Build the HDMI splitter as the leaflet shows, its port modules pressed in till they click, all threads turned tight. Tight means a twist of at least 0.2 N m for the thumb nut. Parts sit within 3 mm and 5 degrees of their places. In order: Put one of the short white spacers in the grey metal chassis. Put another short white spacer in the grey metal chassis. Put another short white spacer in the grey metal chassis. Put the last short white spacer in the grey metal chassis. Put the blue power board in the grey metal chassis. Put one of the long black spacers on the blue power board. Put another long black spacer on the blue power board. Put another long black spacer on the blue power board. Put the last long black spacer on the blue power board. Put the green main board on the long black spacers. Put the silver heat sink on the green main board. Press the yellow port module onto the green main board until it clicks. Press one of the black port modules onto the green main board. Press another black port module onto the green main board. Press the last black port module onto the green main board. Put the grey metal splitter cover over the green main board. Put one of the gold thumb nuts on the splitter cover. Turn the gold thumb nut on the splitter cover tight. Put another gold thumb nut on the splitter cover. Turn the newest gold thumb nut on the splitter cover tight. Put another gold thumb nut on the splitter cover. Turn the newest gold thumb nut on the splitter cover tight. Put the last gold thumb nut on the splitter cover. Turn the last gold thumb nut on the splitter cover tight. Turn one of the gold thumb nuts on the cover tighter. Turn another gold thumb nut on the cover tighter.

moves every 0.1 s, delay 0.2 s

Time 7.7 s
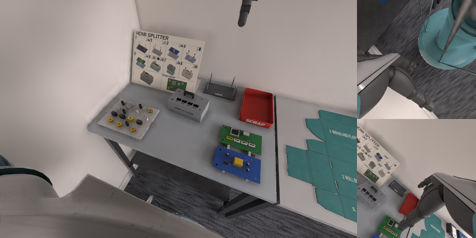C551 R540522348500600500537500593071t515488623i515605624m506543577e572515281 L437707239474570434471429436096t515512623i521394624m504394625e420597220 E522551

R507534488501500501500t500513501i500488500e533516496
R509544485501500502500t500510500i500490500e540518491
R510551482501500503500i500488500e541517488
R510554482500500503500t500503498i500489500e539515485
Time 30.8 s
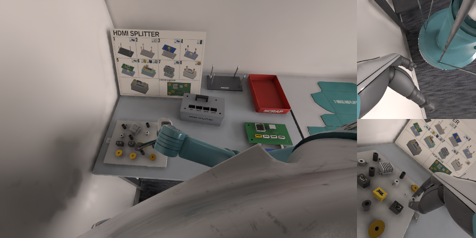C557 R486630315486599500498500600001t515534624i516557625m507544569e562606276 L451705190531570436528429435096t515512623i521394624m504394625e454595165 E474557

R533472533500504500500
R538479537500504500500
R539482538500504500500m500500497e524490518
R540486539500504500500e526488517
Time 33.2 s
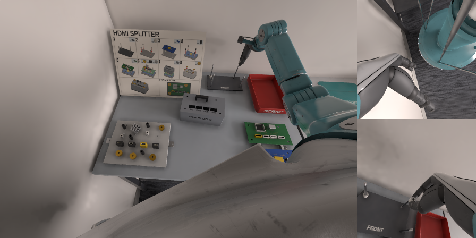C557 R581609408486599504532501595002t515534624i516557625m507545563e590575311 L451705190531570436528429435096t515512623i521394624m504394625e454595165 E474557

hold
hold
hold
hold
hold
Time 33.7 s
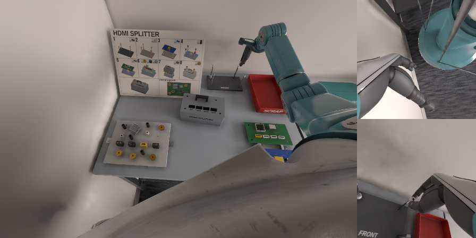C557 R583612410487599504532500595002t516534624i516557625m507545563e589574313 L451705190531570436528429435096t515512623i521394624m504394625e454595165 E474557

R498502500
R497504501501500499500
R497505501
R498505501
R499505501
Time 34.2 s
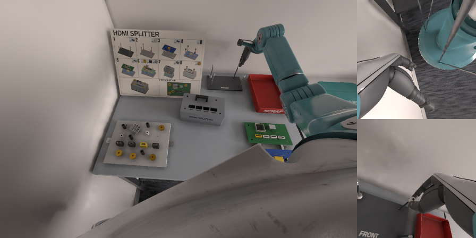C557 R582613410488599505532499595002t516534624i516557625m507545563e589575312 L451705190531570436528429435096t515512623i521394624m504394625e454595165 E474557

R499506500
R499506500
R500506500
R500506500
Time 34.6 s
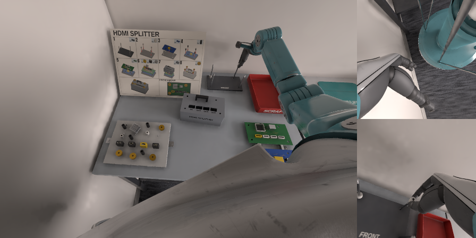C557 R582615410488599505532499595002t516534624i516557625m507545563e588576312 L451705190531570436528429435096t515512623i521394624m504394625e454595165 E474557

R500506500
R500504500
hold
hold
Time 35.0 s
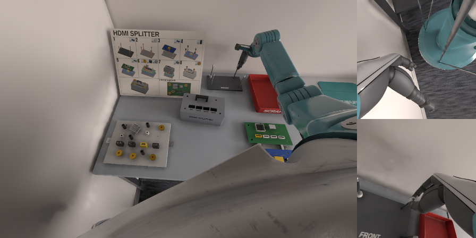C557 R582617410488599505532499595001t516534624i516557625m507545563e587576312 L451705190531570436528429435096t515512623i521394624m504394625e454595165 E474557

R500511500
R500521500
R500529500
R500532500
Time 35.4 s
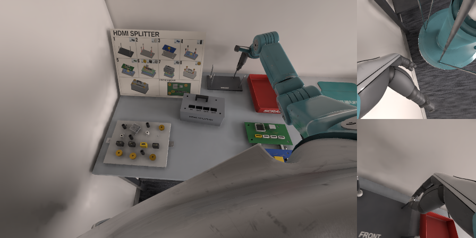C557 R582620410488599505532499595001t516534624i516557625m507545563e587577312 L451705190531570436528429435096t515512623i521394624m504394625e454595165 E474557

R500528499
R500521500
R500516500
R500512500
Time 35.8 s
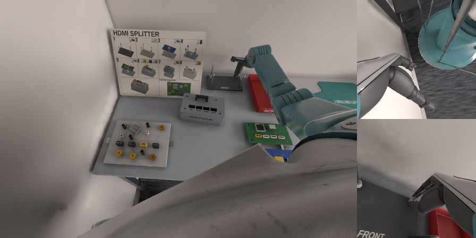C557 R582632410488599505532499595002t516534624i516557625m507545563e584579312 L451705190531570436528429435096t515512623i521394624m504394625e454595165 E474557

R500506500
R500502500
hold
hold
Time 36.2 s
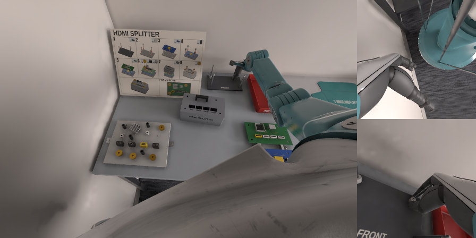C557 R582636410488599505532499595001t516535624i516557625m507545563e582579312 L452705190531570436528429435096t515512623i521394624m504394625e454595165 E474557

Rt501505499i501495499
Rt500499500i500499500
Ri500501500
Rt500498500i500501500
Rt500498500i500502500
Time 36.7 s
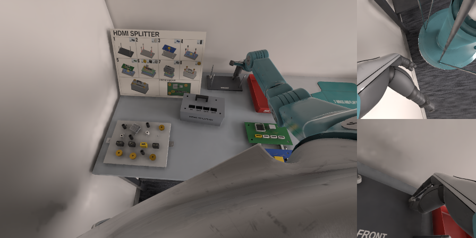C557 R582636410488599505532499595003t516534624i516558626m507545563e582579312 L451705190531570436528429435096t515512623i521394624m504394625e454595165 E474557

Rt500497500i500503500
Rt500493500i499507499m500498503
Rt499492501i498508500m500497505
Rt499492501i498507500m499499507
Rt499493501i499502500
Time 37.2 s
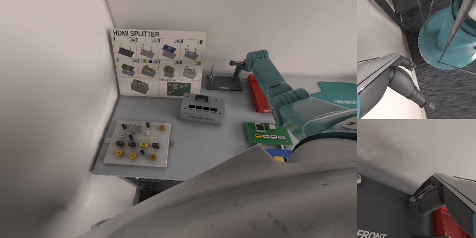C557 R582636410488599505532499595006t516532624i516561625m507544563e582579312 L451705190531570436528429435096t515512623i521394624m504394625e454595165 E474557

R500496499t499494501i500499500m500500503
R500486499t499494501m500500502
R500473500t500499500m500500502
R500465500t500503500m500500502
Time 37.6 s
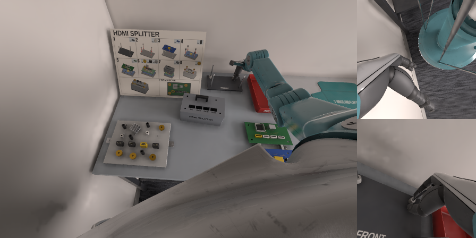C557 R582635410488599505532499595015t515525624i515568625m506543570e583579312 L451705190531570436528429435096t515512623i521394624m504394625e454595165 E474557

R500461500t500504500m500500502
R500460500t500504500m500500502
R491463494500497500500m500501502
R477469483500491500500
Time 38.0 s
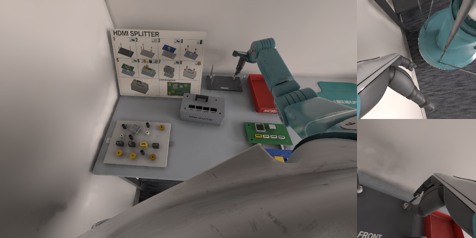C557 R581624410488599505532499595014t515525625i515567625m506542572e586578312 L451705190531570436528429435096t515512623i521394624m504394625e454595165 E474557

R464478473500486500500
R458485467499484500500e512508485
R455491465499484500500e509508486
R454495465499484500500
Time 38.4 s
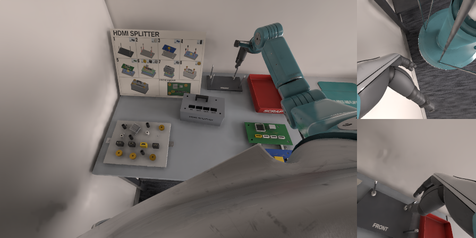C557 R573609404488599505521498598012t515528625i515566625m507543574e591578309 L451705190531570436528429435096t515512623i521394624m504394625e454595165 E474557

R453498465499484501500
R453499465499483501500
R453500465499483501500
R454501465499484500500
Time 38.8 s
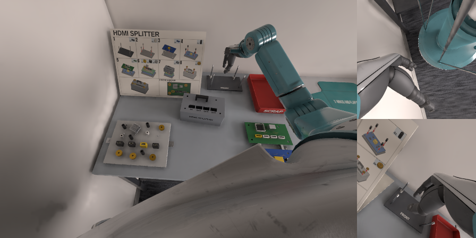C557 R554606389487599501499499600012t515528625i515566625m507543574e593582303 L451705190531570436528429435096t515512623i521394624m504394625e454595165 E474557

R454502466499484500500
R454503466500484501500
R454503465500484501500
R454504465499484500500
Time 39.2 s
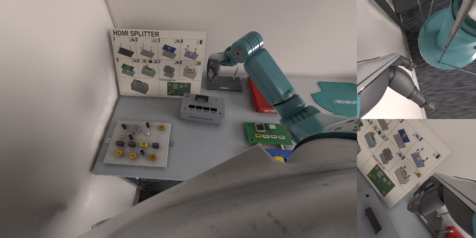C557 R535606374488599497475499597012t515528625i515566625m507543574e591585301 L451705190531570436528429435096t515512623i521394624m504394625e454595165 E474557

R454505466499484500500
R454507466499484501500
R455507466500484501500
R455508466500484501500
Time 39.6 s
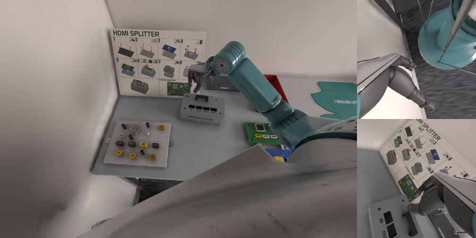C557 R515607359489599494453500588012t515528625i515566625m507543574e585589300 L451705190531570436528429435096t515512623i521394624m504394625e454595165 E474557

R455510466499484500500
R454512466499484500500
R455513466500484500500
R456515466500484501500
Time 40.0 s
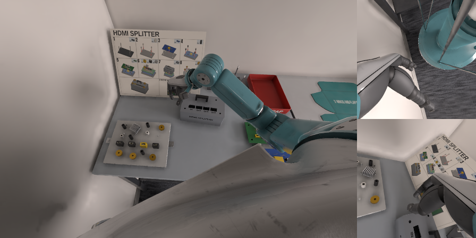C557 R496611344490599491434500575012t515528625i515566625m507543574e576593300 L451705190531570436528429435096t515512623i521394624m504394625e454595165 E474557

R459516469500485501500
R464517473499487500500
R472515479500490500500
R480511485500493501500
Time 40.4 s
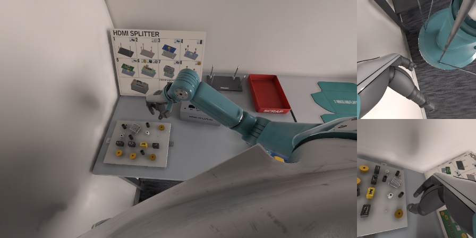C557 R478617330492599489419500558012t515528625i515566625m507543574e565596299 L451705190531570436528429435096t515512623i521394624m504394625e454595165 E474557

R489506491500496501500
R496502497
hold
hold
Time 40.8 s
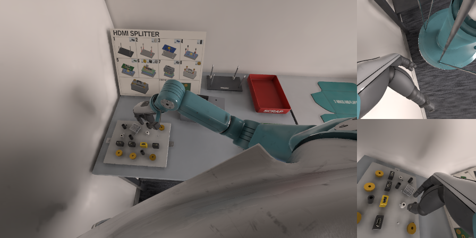C557 R469622323493599488413500549012t515528625i515566625m507543574e559598297 L451705190531570436528429435096t515512623i521394624m504394625e454595165 E474557

R500509498
R500518496499499500500
R500524496
R500526497
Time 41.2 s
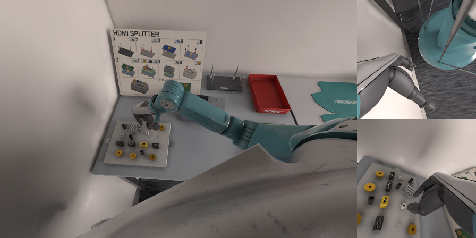C557 R469623323493599488413500549012t515528625i515566625m507543574e559598297 L451705190531570436528429435096t515512623i521394624m504394625e454595165 E474557

R500523499
R500516500
R500508500
hold
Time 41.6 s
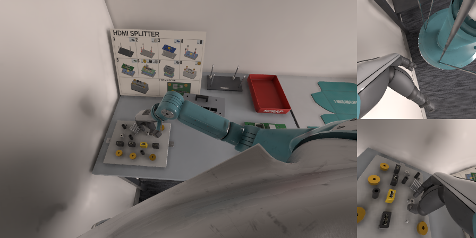C557 R469633322493599487412500548012t515528625i515566625m507543574e560600294 L451705190531570436528429435096t515512623i521394624m504394625e454595165 E474557

hold
Rt500506500i500495500
hold
Ri500495500
Rt500506500i500495500
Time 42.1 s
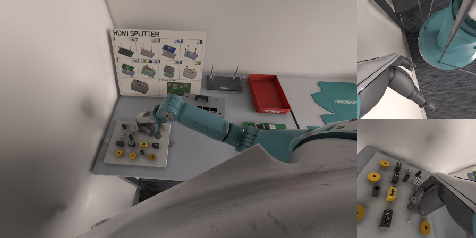C557 R469635322493599487412500548012t515528625i515566625m507543574e560600293 L451705190531570436528429435096t515512623i521394624m504394625e454595165 E474557

Rt500506500i500495500
Rt500506500i501495500
Rt500504499i500497499
Rt501507497i501493497m500500499
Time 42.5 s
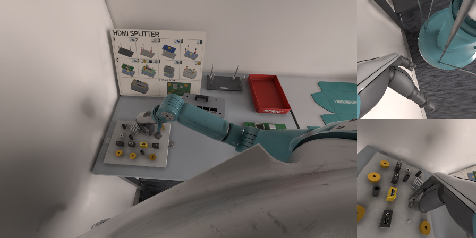C557 R468635322493599487412500548002t515534625i515560626m507543574e560600293 L451705190531570436528429435096t515512623i521394624m504394625e454595165 E474557

Rt501511496i502490496m500500497
Rt501512496
R500495500i502490497m500500497
R500485500m500500497
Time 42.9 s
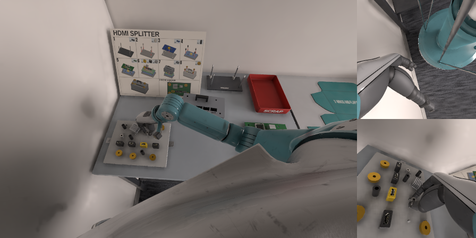C557 R469635322493599487412500548001t515535625i516558625m507543573e560600293 L451705190531570436528429435096t515512623i521394624m504394625e454595165 E474557

R507473501500501500500m500500497
R519464501500502500500m500500497
R531462507500503500500
R539466515500503500500t502511496m500500497
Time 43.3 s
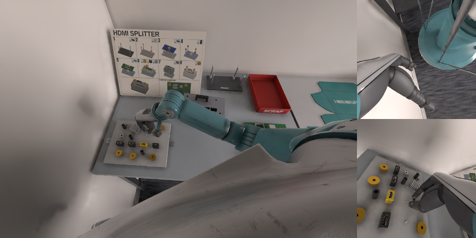C557 R470629322493599487412500548000t515536625i516559625m507544569e561599294 L452705190531570436528429435096t515512623i521394624m504394625e454595165 E474557

R543472523500503499500
R544478528500503499500
R544483532499504500500t502510497m500500497
R545487534499504500500
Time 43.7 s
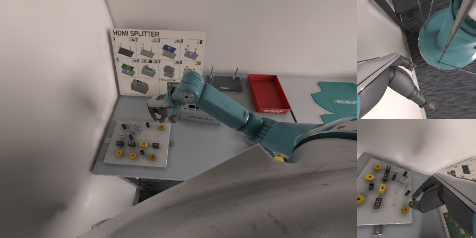C557 R485615328493599488415500552000t515536624i516559626m507544566e572595299 L451705190531570436528429435096t515512623i521394624m504394625e454595165 E474557

R544489536500504500500
R543491537500504500500m500501499
R543493538500503499500
R543495539500503499500e518485503
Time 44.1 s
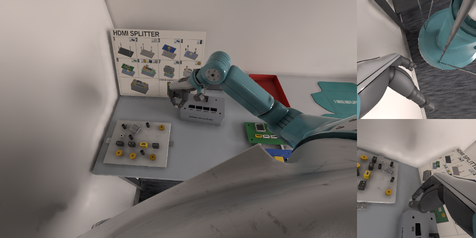C557 R501609340492599488417500556000t515536624i516559626m507544563e586587301 L451705190531570436528429435096t515512623i521394624m504394625e454595165 E474557

R542496539500504500500
R541497540500504500500
R540498541501504499500
R539499542501504499500
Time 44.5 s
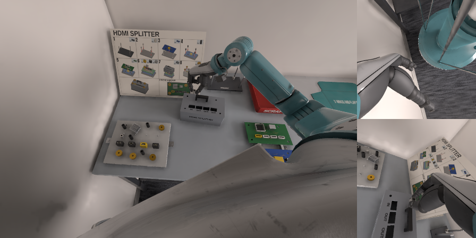C557 R519607356492599488420500560001t515536624i516559626m507545563e594581303 L451705190531570436528429435096t515512623i521394624m504394625e454595165 E474557

R538501543500504500500
R536503545500504500500
R530506544501504500500
R523508541501503499500
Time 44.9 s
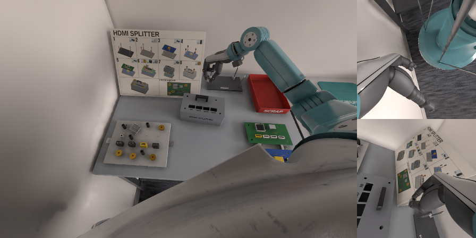C557 R538606376491599489424500565001t515536624i516559626m507545563e596575307 L451705190531570436528429435096t515512623i521394624m504394625e454595165 E474557

R513510532501502499500
R504511521
R500509510500501499500
R500504504
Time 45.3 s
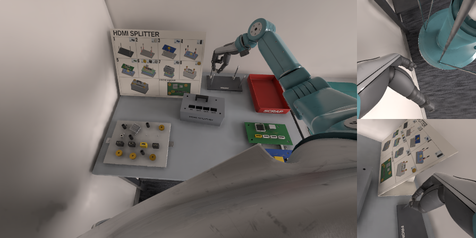C557 R548609392490599489427500568001t515536624i516559626m507545563e589571315 L451705190531570436528429435096t515512623i521394624m504394625e454595165 E474557

R500501501
Rt503510497
hold
hold
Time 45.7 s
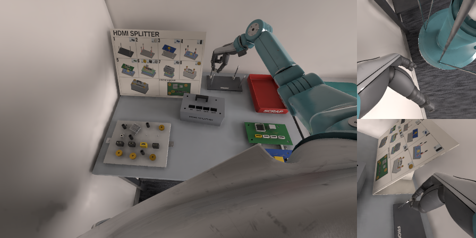C557 R548611395491599489428501569001t515536624i516559626m507545563e587571317 L451705190531570436528429435096t515512623i521394624m504394625e454595165 E474557

hold
R498502499501500501500
R497504498
R497504497
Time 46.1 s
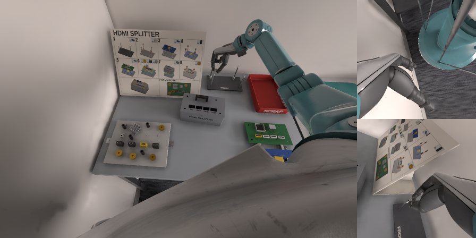C557 R548611395491599489428501569001t516536624i516559626m507545563e587571317 L451705190531570436528429435096t515512623i521394624m504394625e454595165 E474557

R498504498
R498505499
R499506499
R500507500
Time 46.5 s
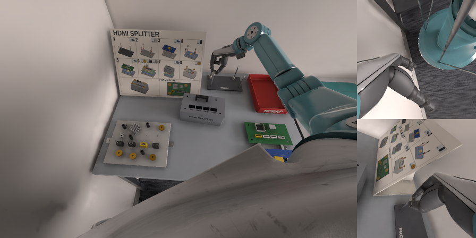C557 R547613394490599490428500569001t516536624i516559626m507545563e587572316 L451705190531570436528429435096t515512623i521394624m504394625e454595165 E474557

R501507500
R500506500
R500505500
R500505500
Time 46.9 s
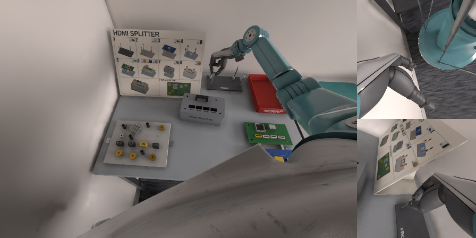C557 R547615394490599490428500569001t516536624i516559626m507545563e587573315 L451705190531570436528429435096t515512623i521394624m504394625e454595165 E474557

hold
hold
hold
hold
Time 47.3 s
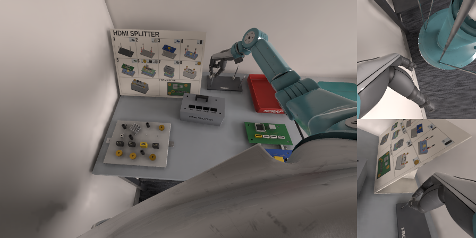C557 R547617394490599490428500569001t516536624i516559626m507545563e586574315 L451705190531570436528429435096t515512623i521394624m504394625e454595165 E474557

R500509500
R500519500
R500528500
R500531500
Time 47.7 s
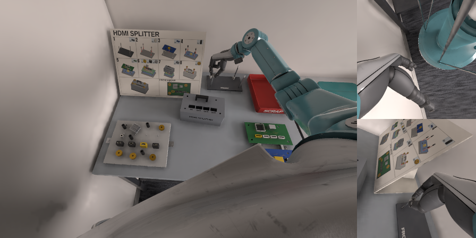C557 R547619394490599490428500569001t516536624i516559625m507545563e586574315 L451705190531570436528429435096t515512623i521394624m504394625e454595165 E474557

R500527500
R499521500
R500515499
R500511499
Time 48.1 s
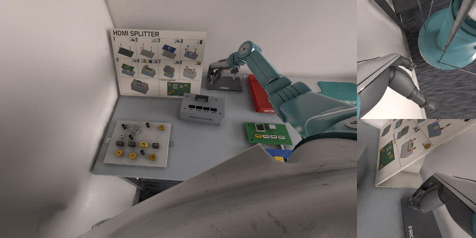C557 R547629394490599490427500569001t516536624i516559626m507545563e582577315 L451705190531570436528429435096t515512623i521394624m504394625e454595165 E474557

R500507500
hold
hold
hold
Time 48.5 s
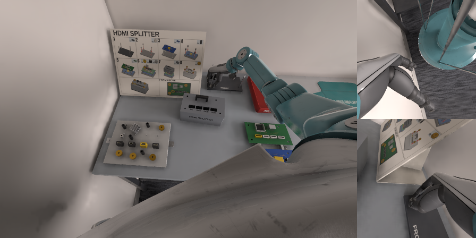C557 R547635394490599490428500569001t516536624i516559626m507545563e580577315 L451705190531570436528429435096t515512623i521394624m504394625e454595165 E474557

hold
Rt500506499i500493498
Rt500501500i500499500
Rt500499500i500501500
Rt500499500i500501500
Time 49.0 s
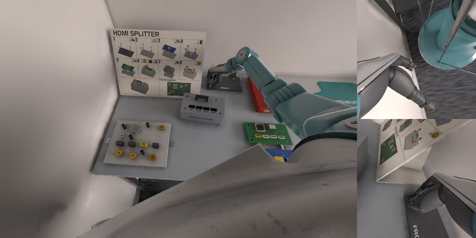C557 R547635394490599490428500569001t516535624i516559626m507545563e580577315 L451705190531570436528429435096t515512623i521394624m504394625e454595165 E474557

Rt500498500i500502500
Rt500497500i500503500
Rt500493500i500506500m500499503
Rt499492500i499504500m500500504
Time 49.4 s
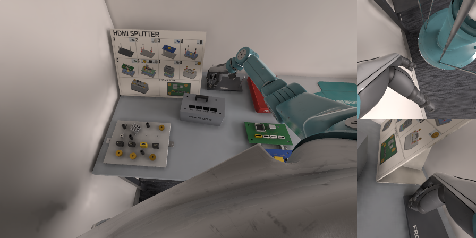C557 R547635394490599490428500569004t516534625i516561626m507545563e580577315 L451705190531570436528429435096t515512623i521394624m504394625e454595165 E474557

Rm500497506
Rt499495499m500499507
Rm500500504
Rt500499500m499501504
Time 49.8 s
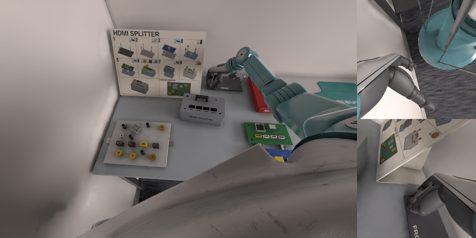C557 R547635394490599490428500569012t515527625i515566626m507544567e580577315 L451705190531570436528429435096t515512623i521394624m504394625e454595165 E474557

R500496500t500502500
R500486500i500500499
R500475500m500501502
R500467500
